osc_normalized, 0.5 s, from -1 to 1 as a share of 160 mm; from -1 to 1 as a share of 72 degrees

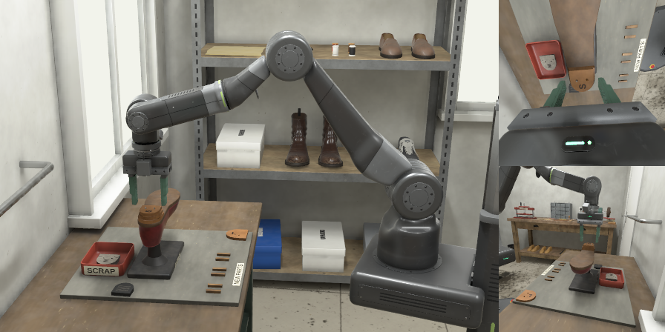R 667 189 206, -1 1 -100, -95 -31 0, 62. Camera -157 1506 817, 37 -87 -32, -92 -39 0

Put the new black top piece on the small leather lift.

[0.023, 0.569, -0.091, -0.001, 0.001, -0.021, -0.13]
